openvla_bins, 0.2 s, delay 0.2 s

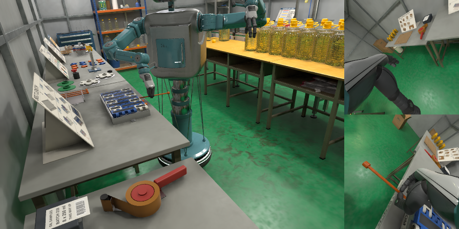R -126 -99 1340, -4 83 56, 36 53 -76, 0, tips 18 36 106, 19 53 108, 6 43 68. L 387 -403 1173, 7 90 44, 10 -44 89, 96, tips 15 26 116, 21 -120 116, 4 -119 117. Base. Camera 1365, -8 -90 -43

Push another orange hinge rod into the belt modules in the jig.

117 131 124 128 128 128 0 128 128 128 128 128 128 128 128 128 128 128 128 128 128 128 255 128 128 128 128 128 128 128 128 128 128 128 128
